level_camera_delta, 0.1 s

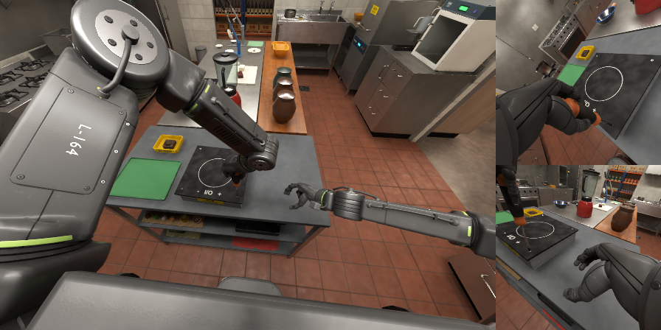R 152 549 274, -52 85 -5, -11 -1 99, 44, tips 13 11 105, 20 68 105, 6 68 105, -8 34 55, -18 33 50. L -41 470 330, 0 100 0, 87 0 -49, 25, tips 12 -19 104, 20 -56 105, 4 -58 105, -9 -36 47, -18 -35 43. Base. Head 6 51. Camera 722, 0 78 62, 100 0 0

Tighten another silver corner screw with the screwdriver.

R500500500500500500500t500500500i500500500r500500499l500500500 L497501501500544500485t501480495i499509497m501510496r500500500l500500500 B500500500
